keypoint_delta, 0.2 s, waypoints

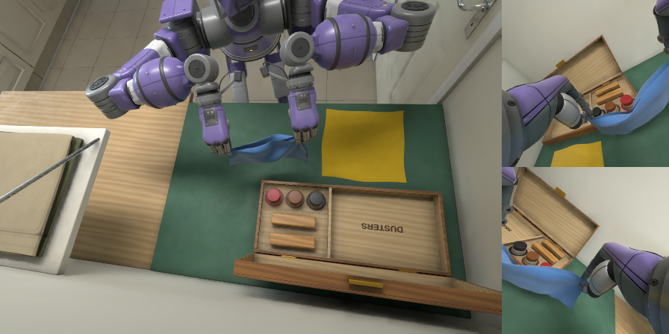R -173 647 293, 3 96 -27, 9 -27 -96, 0, tips 14 36 124, 17 51 124, 7 45 63, -10 43 56. L 23 647 311, 3 96 -27, -9 27 96, 0, tips 8 -42 122, 21 -47 124, 6 -45 62, -10 -43 56. Base. Camera 838, -16 92 35, 99 17 0

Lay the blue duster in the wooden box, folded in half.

R526503481504500496504495488t503515495i502488495m500500500r500500500 L526503478505498493504497494t509490496i498512493m500500501r500500500 B500500500
